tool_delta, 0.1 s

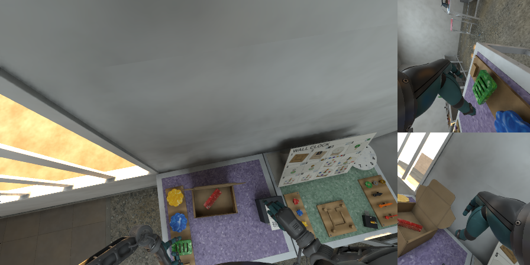R 283 759 -38, -33 83 46, -47 -56 68, 28, tips 15 17 124, 15 77 125, 6 43 75, -10 40 66. L -86 904 -225, 71 70 8, -11 1 99, 59, tips 15 4 125, 15 -97 126, 6 -44 74, -10 -40 66. Base. Head -11 69. Camera 989, 0 93 36, 100 0 0

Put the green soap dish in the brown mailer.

R500500500500500500499t500500500i500500500m500500500r500500500 L516501519500500500499t500500500i500500500m500500500r500500500 B500500500
